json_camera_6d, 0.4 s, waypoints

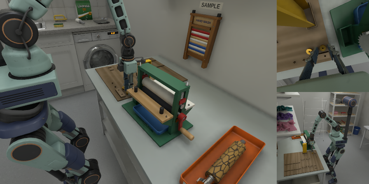R -57 -15 874, -2 83 56, 47 50 -73, 40. Base. Camera 519, 1 -83 -56
{"arm": {"position": [-0.057, -0.015, 0.874], "rotation": [0.880, -0.250, 0.403, 0.474, 0.500, -0.725], "gripper": 0.040}, "base": [0.000, 0.000, 0.000]}

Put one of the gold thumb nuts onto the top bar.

{"arm": {"position": [-0.058, -0.008, 0.879], "rotation": [0.880, -0.251, 0.403, 0.474, 0.500, -0.725], "gripper": 0.040}, "base": [0.000, 0.000, 0.000]}
